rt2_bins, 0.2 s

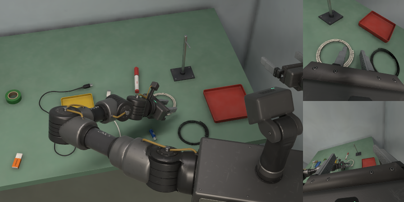R 432 -27 1300, 81 52 -26, 50 -85 -15, 110. L 577 306 846, 62 -53 -57, -65 -76 0, 38. Camera -670 191 2336, 64 10 -76, 16 -99 1

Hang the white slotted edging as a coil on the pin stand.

0 128 128 128 128 128 128 0 129 127 124 128 128 128 167
